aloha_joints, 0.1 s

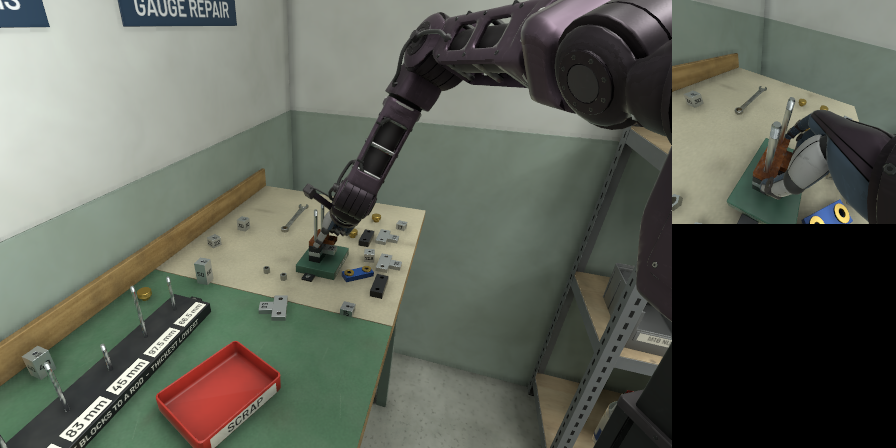R joints 154 89 143 94 23 -54 -172, 234 -617 921, 41 -24 -88, -52 -86 0, 38, tips 13 5 105, 13 74 105, 5 37 59, -8 34 53, -18 33 48. Torso joints 817. Base. Camera 380 105 1344, -21 -86 -47, -97 22 2
[2.683, 1.556, 2.500, 1.644, 0.399, -0.946, -3.003, 0.47, 0.013, 0.005, 0.105, 0.013, 0.074, 0.105, 0.005, 0.037, 0.059, -0.008, 0.034, 0.053, -0.018, 0.033, 0.048, 0.817, 0.000, 0.000, 0.000]

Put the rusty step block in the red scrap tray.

[2.669, 1.488, 2.476, 1.688, 0.421, -0.932, -2.954, 0.29, 0.014, 0.020, 0.104, 0.014, 0.059, 0.104, 0.005, 0.037, 0.057, -0.008, 0.034, 0.051, -0.017, 0.034, 0.046, 0.817, 0.000, 0.000, 0.000]
